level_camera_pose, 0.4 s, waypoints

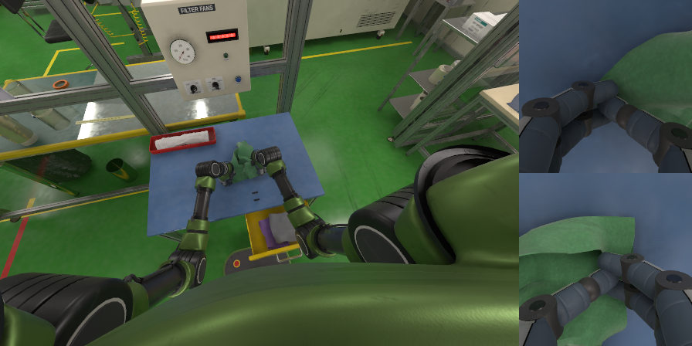R -2 833 453, 0 100 0, 61 0 -79, 0, tips 0 2 142, 12 2 145, -12 4 145. L -157 839 392, 0 100 0, 64 0 77, 0, tips 0 2 142, 12 1 144, -12 1 144. Base. Camera 1654, 0 88 47, 100 0 0
R500708363500600500561500421000t500500500i500500500m500500500 L461710348500600500564500577000t500500500i500500500m500500500 B500500500

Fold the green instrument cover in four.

R507708365500600500563500422000t500515490i500486493m500486493 L461711348500600500564500577000t500481488i500516491m500516491
